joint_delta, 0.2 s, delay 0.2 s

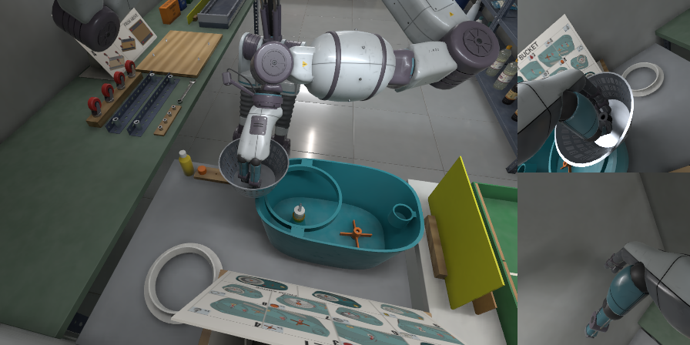R joints 75 14 -27 119 10 -102 99, 727 -32 779, 68 60 -43, 70 -71 11, 119, tips 21 -14 152, 30 130 154, 6 130 155. L joints 52 53 -59 124 25 -86 74, 595 205 226, 1 0 -100, -98 -22 -1, 13, tips 22 -39 153, 34 -72 154, 9 -72 155. Torso joints 551. Camera 973 385 749, -57 -26 -78, -38 92 -2

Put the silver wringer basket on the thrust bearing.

R498501499499500501500500t500500500 L450603535507525558526487t499485495i499506498m499509496
